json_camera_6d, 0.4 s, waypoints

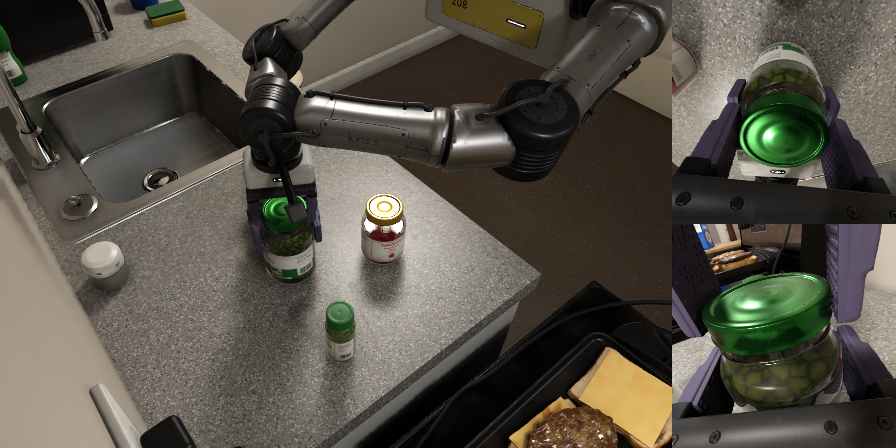R -76 16 880, 21 72 -66, -98 17 -13, 83. L -78 -22 839, 2 67 74, -99 10 -6, 69. Base. Camera 740, -3 -67 -74
{"right": {"position": [-0.076, 0.016, 0.880], "rotation": [-0.021, -0.674, -0.739, -0.977, 0.172, -0.129], "gripper": 0.083}, "left": {"position": [-0.078, -0.022, 0.839], "rotation": [0.117, 0.733, -0.670, -0.993, 0.101, -0.062], "gripper": 0.069}, "base": [0.000, 0.000, 0.000]}

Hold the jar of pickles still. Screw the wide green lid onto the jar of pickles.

{"right": {"position": [-0.076, 0.016, 0.879], "rotation": [-0.024, -0.674, -0.738, -0.976, 0.176, -0.129], "gripper": 0.073}, "left": {"position": [-0.078, -0.021, 0.840], "rotation": [-0.710, 0.528, -0.466, -0.704, -0.513, 0.491], "gripper": 0.059}, "base": [0.000, 0.000, 0.000]}
